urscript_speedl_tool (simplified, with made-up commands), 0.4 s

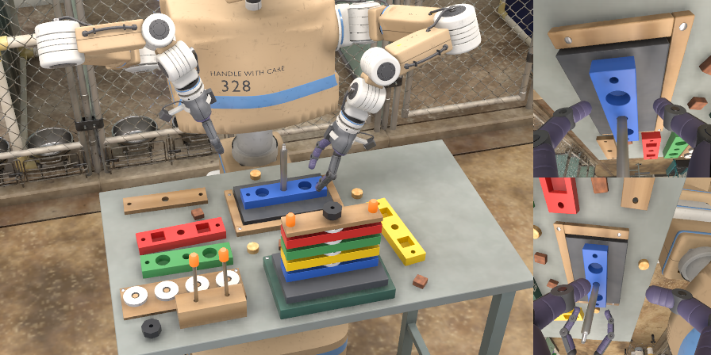R -125 1128 1491, 30 95 8, -28 1 96, 52, tips 0 -39 139, 0 29 131. L 107 1225 1484, -44 89 -7, 16 0 -99, 63, tips 0 40 146, 0 -39 147. Base. Camera 2168, -1 64 77, 100 1 0

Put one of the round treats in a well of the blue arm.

right: speedl(in_tool([-0.066, 0.056, 0.148, -0.22, 0.10, -0.67]), a=5)
right: rq_move(192)
right: set_thumb([0.000, 0.010, 0.003])
right: set_index([0.000, -0.018, -0.006])
left: speedl(in_tool([0.203, -0.002, -0.040, 0.07, 0.42, 0.16]), a=5)
left: rq_move(127)
left: set_thumb([0.000, 0.000, 0.000])
left: set_index([0.000, 0.000, 0.000])
set_base([0.000, 0.000, 0.000])
